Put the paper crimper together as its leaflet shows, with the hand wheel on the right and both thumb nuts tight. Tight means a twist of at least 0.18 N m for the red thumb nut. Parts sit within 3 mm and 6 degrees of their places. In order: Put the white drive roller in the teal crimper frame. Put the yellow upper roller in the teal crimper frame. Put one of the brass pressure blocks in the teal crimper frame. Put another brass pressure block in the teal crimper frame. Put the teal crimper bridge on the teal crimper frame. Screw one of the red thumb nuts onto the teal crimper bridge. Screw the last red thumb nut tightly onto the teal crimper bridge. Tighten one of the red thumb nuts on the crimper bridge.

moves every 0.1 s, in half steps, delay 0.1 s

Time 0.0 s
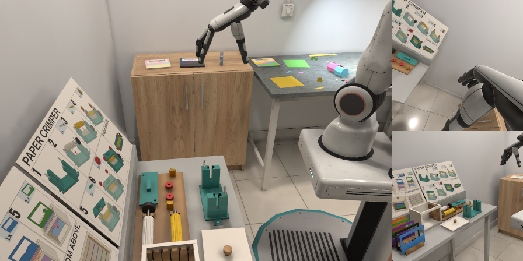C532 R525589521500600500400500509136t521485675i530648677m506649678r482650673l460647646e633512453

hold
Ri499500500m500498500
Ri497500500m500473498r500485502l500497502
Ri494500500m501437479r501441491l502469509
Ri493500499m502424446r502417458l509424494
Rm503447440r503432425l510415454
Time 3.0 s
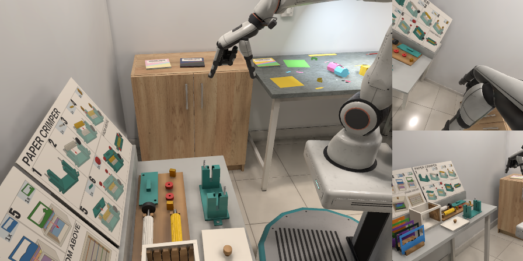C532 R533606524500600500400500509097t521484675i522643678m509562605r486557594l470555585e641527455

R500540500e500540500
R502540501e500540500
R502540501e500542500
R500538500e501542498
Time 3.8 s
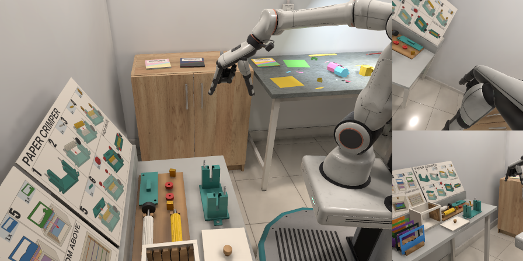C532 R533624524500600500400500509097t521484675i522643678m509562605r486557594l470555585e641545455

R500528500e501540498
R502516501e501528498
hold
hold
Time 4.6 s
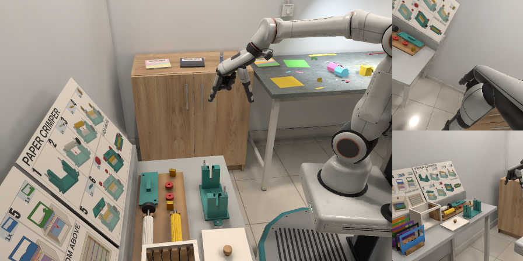C532 R533630524500600500400500509097t521484675i522643678m509562605r486557594l470555585e641553455

R476502442503498502500t500510501i500492500
R465502417505498503500t500514501i500492499
R459502407506496506500t500513500i500494498
R457504403505496507500t500512500i500492499
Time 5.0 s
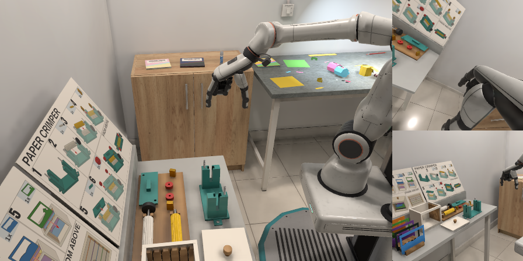C532 R527631511499600503400499507079t522497677i522633678m509562605r486557594l470555585e645554454

R458504401503496506500t500513500i500488500
R458502401503496506500t500513500i500486500
R457502403505496507500t500512500i500487500
R457504403503496506500t500511500i500487500
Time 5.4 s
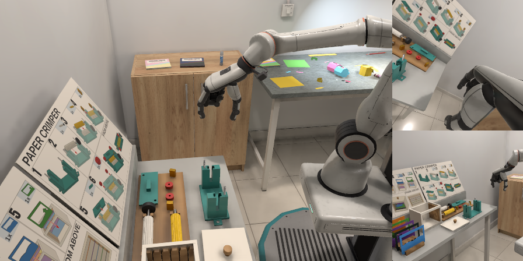C532 R519631492496600507400495505059t522511677i522620678m509562605r486557594l470555585e651555456

R458504401503494506500t500510500i500488500
R458504401503496506500t500510500i500489500
R458504401502496508500t500509500i500489500
R456504400502496508500t500509500i500490500
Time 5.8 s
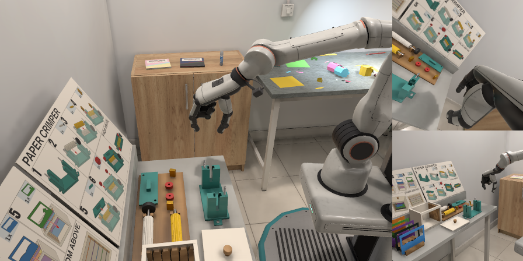C532 R508632469491599511400491502035t521526677i522603678m509562605r486557594l470555585e650554462

R459504404503496506500t500510500i499496500
R457504403503496506500t500499500i499500500
R457504403502496508500t500506498i500492498m500500499r499500499l501500499
R459504404500496507500t500501500i500498500m500500501r499500500l501500500
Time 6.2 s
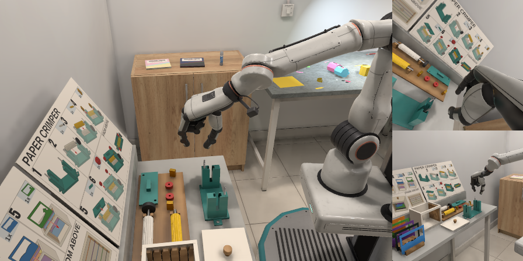C532 R498633447486598515401486499025t521533677i522597678m509562605r486557594l470555585e641553465

R459504407501496505500t500504500i500499500m500500501
R458504406503494506500t500502501r500500501
R459504404503496506500t501508498i501492498m500500499r500501499l500500499
R457502403502496508500t501519495i502480495m500500495r500500496l500500496
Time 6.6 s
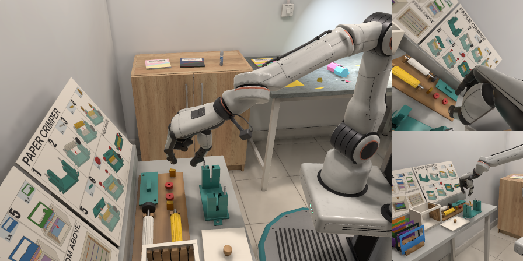C532 R489634426482597517402483495019t522538676i522595678m509562605r486557594l470555585e628553461

R457502403502496508500t500502500i500499500m500501500r500501500l500501500
R459504404503496506500t500506500i500497500m500500498r500500499l501501499
R458504406503496506500t499489503i498512503m500500503r500500503l501500502
R458510406502496508500
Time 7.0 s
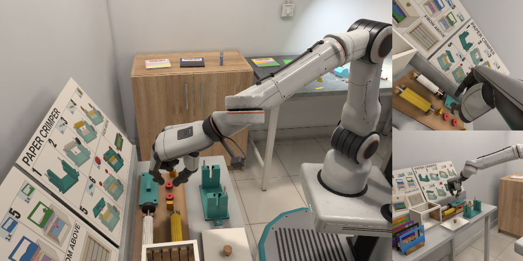C532 R480635405478596520402479493005t522547675i523586676m509562603r486557592l470556583e615555453

R460518410502496508500
R469538426503496506500
R478556450501498505500
R487562474
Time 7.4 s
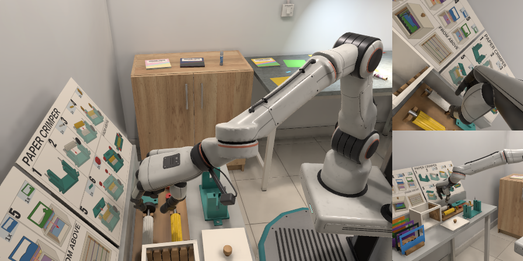C532 R472641387474594522403476490018t521539676i522594678m509562605r486557594l470555584e602561441

R495552493
R501530503
hold
hold
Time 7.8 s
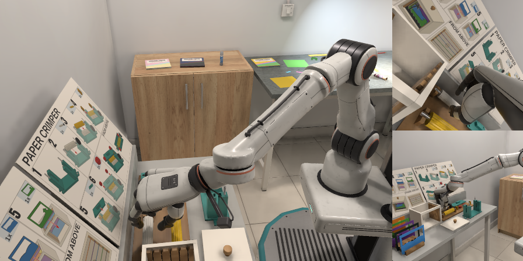C532 R470651384473594522404475490018t521539677i522594678m509562605r486557594l470555585e598564437

hold
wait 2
R502496504
hold
hold
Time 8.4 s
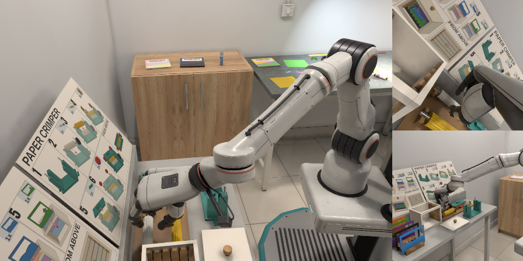C532 R470651385473594522404474490018t521539677i522594678m509562605r486557594l470555585e598563437

hold
R498512503
R493526508500498500500
R491536511
R492530509
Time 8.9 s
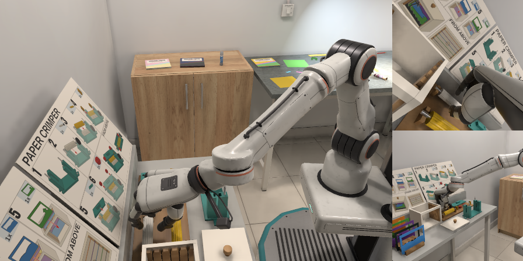C532 R470653385473594522404475490018t521539677i522594678m509562605r486557594l470555585e597564437

R497518505499500502500
hold
hold
hold
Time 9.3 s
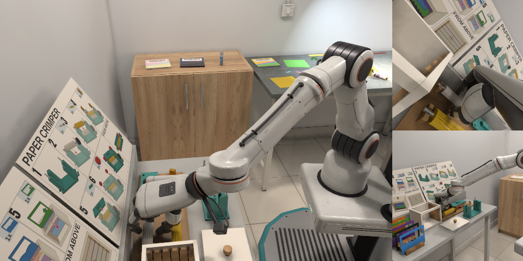C532 R468658386472594521404474489018t521539677i522594678m509562605r486557594l470555585e596565437

Rt500503500i500498500
Rt500505500i500496500
Rt500505500
Rt500504500i501496500m499500500
Rt500504500i500501500
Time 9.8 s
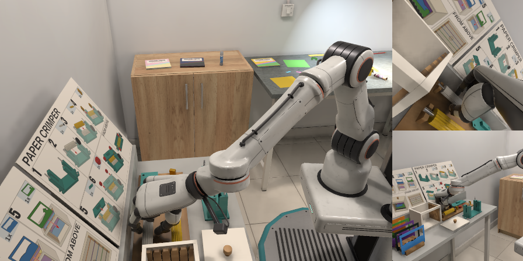C532 R468658386472594521404474489012t521543677i522591678m509562605r486557594l470555585e596565437

Rt500504500i500501500
Rt500501500i499501500
Rt500503499i500493499m500500499r500500499l500500499
Rt500509497i501487497m501500495r500500496l500500497
Rt501513496i502484495l501500496
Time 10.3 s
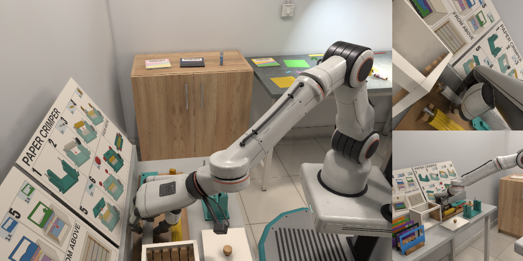C532 R468658386472594521404474489010t522546677i522592678m508562605r486557594l470555584e596565437

R502494501t501513496m500500495r500500496l501501496
R502470501t501514496i502485496m500500496r500500496l501501496
R502440501m500500496r500501496
R502414501m500500496r500501496l501501497
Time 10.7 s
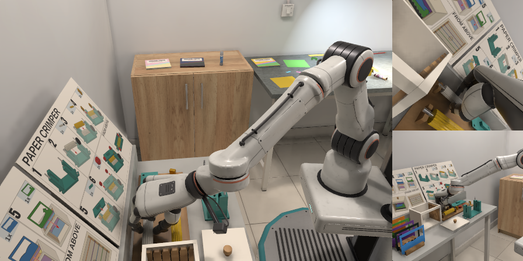C532 R468657386473594521404474489008t522546676i522589678m509562599r486557588l470556579e596565437

R502408504m500500496r500501496l500501497
R508406507m500500496r500501496l500501497
R515406511m500500496r500501496l500501497
R533416524502500501500m500501496l500501497
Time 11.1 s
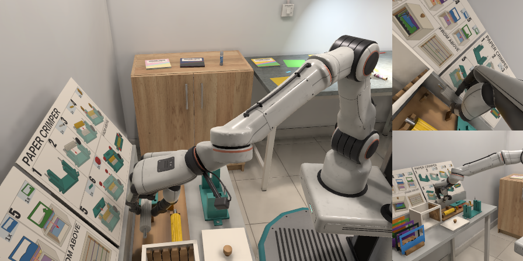C532 R469638387472594521404474489008t521546676i522588678m509562594r486558583l470558575e601562440

R551432539501500503500r499502498l500501498
R566456553
R576478561501502503500
R583492565501502503500m500501499r500502499
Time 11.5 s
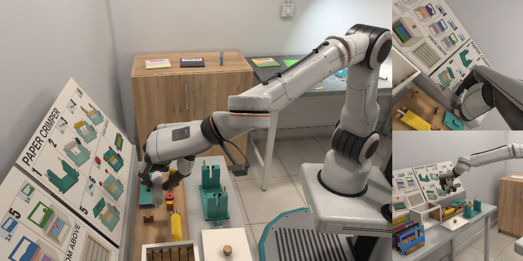C532 R478624394470593521405472489008t521546676i522588678m510563590r486560580l469559572e612556449

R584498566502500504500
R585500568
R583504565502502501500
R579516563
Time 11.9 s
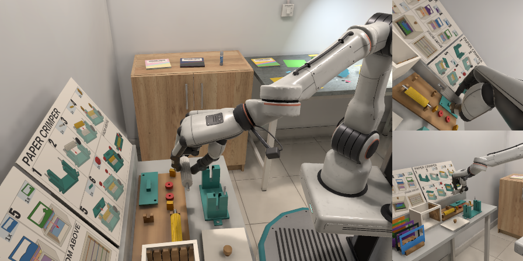C532 R495623408467592522406469489009t521546676i522588678m510564589r486561579l469559572e631553462

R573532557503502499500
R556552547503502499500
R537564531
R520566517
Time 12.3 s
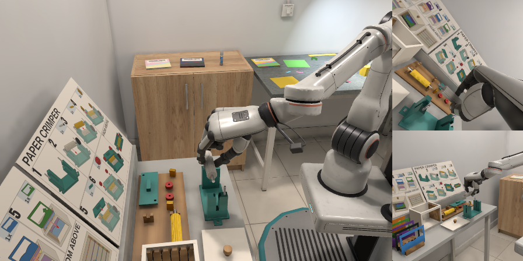C532 R510629420465591522406466489005t521549676i522586677m510564589r486561579l469559572e646554472

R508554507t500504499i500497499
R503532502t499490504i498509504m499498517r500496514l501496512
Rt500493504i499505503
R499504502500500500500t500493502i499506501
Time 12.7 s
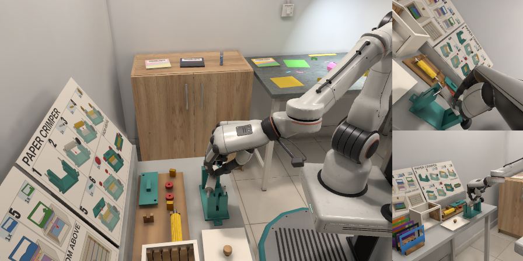C532 R513639422466591523406467490000t522557674i523579676m509563593r486559583l469557575e645554472

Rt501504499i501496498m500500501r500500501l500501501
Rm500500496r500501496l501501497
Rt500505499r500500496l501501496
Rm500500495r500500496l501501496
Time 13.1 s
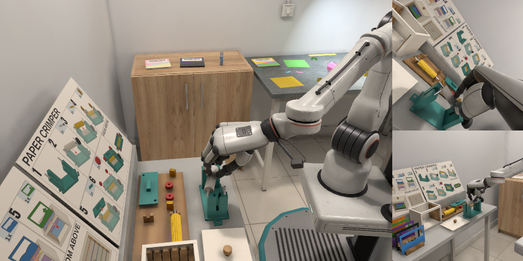C532 R513640422466591523406467490000t522553676i523583677m509562604r486557591l470556583e645554472

Rt500502500i500498500m500500499r500500499l500500499
Rt500499500i500499500m500500502r500500502l500499502
R502498501i500501500
Rt500498500i500502500m500500502r500500502l500500502
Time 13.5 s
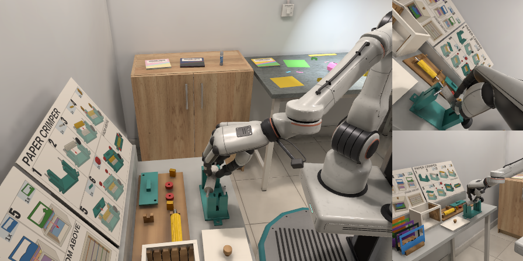C532 R513640422466591523406467490000t522553676i523583677m509562601r486557589l470556580e645554472

Rt500497500i500503500
Rt500496500i499503500
Rt500489500i499511500m500500501r500500501l500500501
Rt500489500m500500502r500500502l500500502
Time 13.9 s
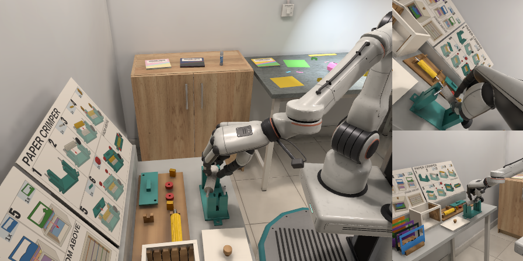C532 R513640422466591523406467490003t522549676i523585677m509562603r486557591l470556582e645554472

Ri499507501
Rr500500502l501500501
R499500502500504500500t500499501
R499500502500508500500
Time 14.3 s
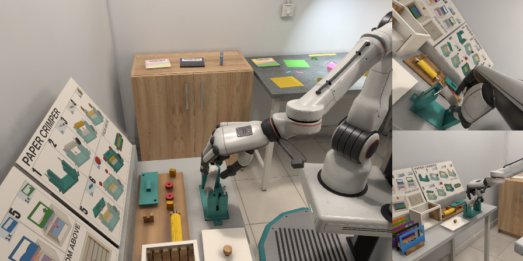C532 R513640422466591523406467490019t521539676i522595678m509562605r486557593l469556584e645554472

R500498500498514499500
R500498500498520499500
R500500500500524500500
R498502499500526500500
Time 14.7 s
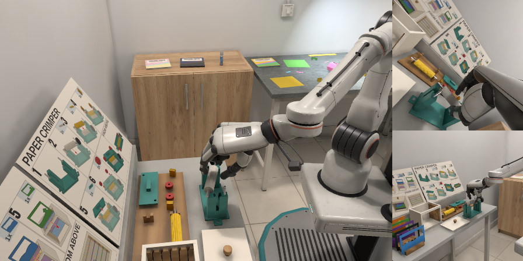C532 R513640422469592525405468500019t521538677i522596678m509562605r486557594l470556584e642553470

R497504501500524500500
R497508501498520499500
R496510502500514500500
R495514504
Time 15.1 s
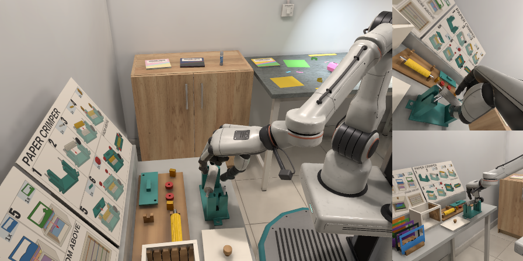C532 R513641422473592529407468516019t521538677i522595678m509562605r486557594l470556584e635553465

R495512504
R498510503
R499506502
R499502502
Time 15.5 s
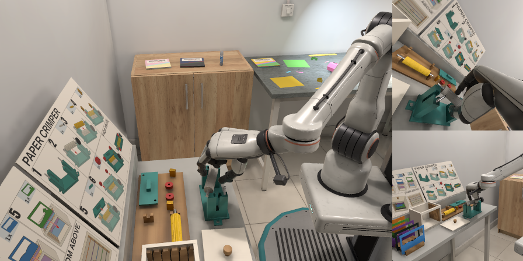C532 R512644422474592531407467519019t521538677i522595678m509562605r486557594l470556584e633552463

hold
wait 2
Rt500506500i500494500
hold
Rt500506500i500494500
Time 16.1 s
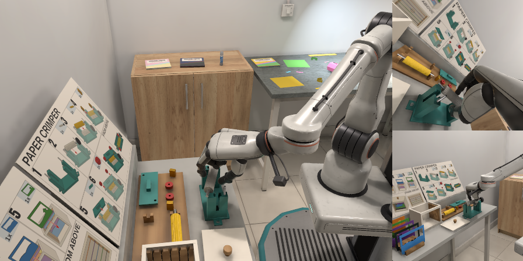C532 R512644422474592531407467519017t521540677i522594678m509562605r486557594l470556584e632552463

Rt500505500i500499500
Rt500505500
Rt500503499i501494499
Rt501508497i502488497m500500497r500500497l500500498
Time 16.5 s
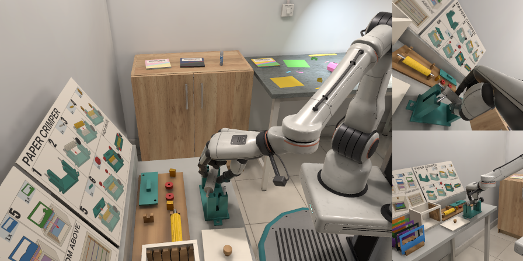C532 R512644422474592531407467519010t521545677i522591679m509562605r486557594l470556584e632552463

Rt501513495i502483495m500499495r500500496l501500496
R501490503t501515495i502484495r500500496
R502476501500498500500m500500495r500500496l501501496
R502472501500494500500t501516496m500500496r499500496l501501496
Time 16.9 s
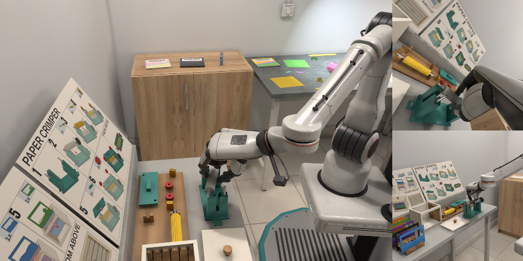C532 R512644422474592531407467519008t522545676i522588678m509562601r486557590l470556581e633553463

R503482502500490500500m500500496r499500496
R503494502500486500500m500500496r500501496l500501497
R503498502500484500500m500500496r500501496l500500497
R503498502500484500500m500500496r500501496l500501497
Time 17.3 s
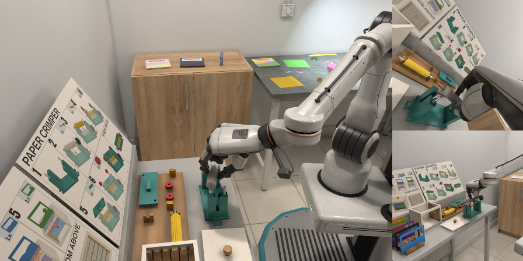C532 R512640422472592529406468512008t522546677i522588678m509562596r486557585l470557577e636553466

R503498502500484500500m500500496l500501497
R505500503502484501500m500501497r499502498
R505500503502484501500
R503498502500484500500m500501498r499502499l500501499
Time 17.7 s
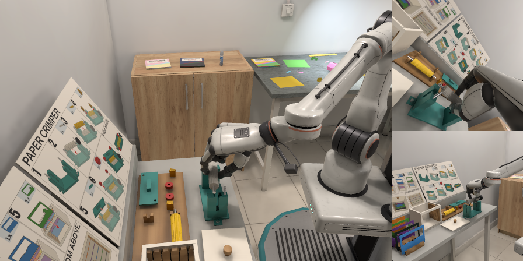C532 R512640422469591527405468500008t522546677i522588678m510563591r486558581l469558573e641553469

R502498504500486500500
R501498503499490502500r500502499
R502498501
hold
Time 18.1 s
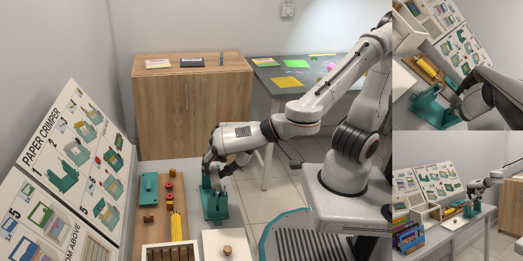C532 R513640422466591524406467490009t522546677i522588678m510564589r485560580l469559572e644554471

hold
R499500502503500499500
R499504502
R500510500
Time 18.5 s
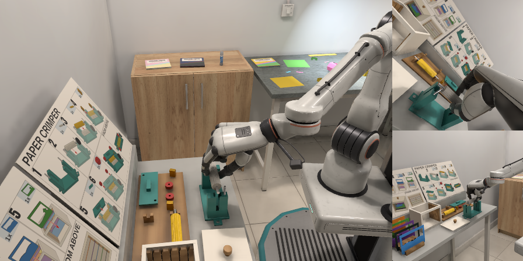C532 R512641422466591524406468490009t522546677i522588678m510564589r486561580l469559572e644554471

R502516501
R502526501
R501536503
R501544503
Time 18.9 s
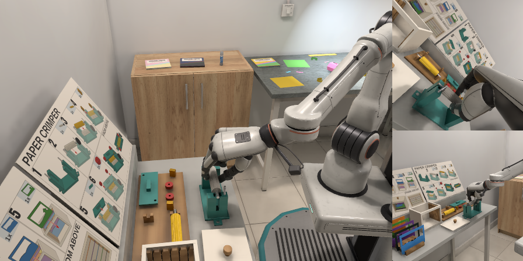C532 R513645422466591524406468490009t522546677i522588678m510564589r486561580l469559572e643553470

R502544501
R502540501
R500534500
R499520502
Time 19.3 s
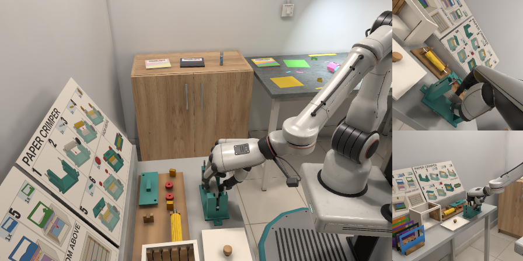C532 R513655422466591524406468490009t522546677i522588678m510564589r486561580l469559572e638553467

R501506503
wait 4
R500500500
hold
hold
R499500502t501512497i501489497
Rt500504499i500496499
Rt500499500i500501500
R499496502t500499500i500501500
R501470503t500499500i500502500
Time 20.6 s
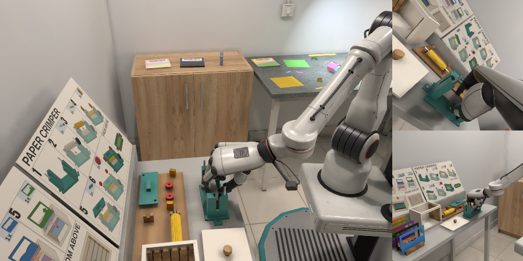C532 R512657422466591524406468490011t521544677i522589678m510564589r486561580l469559572e637553466

R500438500t500498500i500502500
R493414492498500499500t500495499i500506500m500499503r500499502l500499502
R484412479497500494500t500494500r500500505
R465428457494498490500t500496500m499500507r500498505l501497507
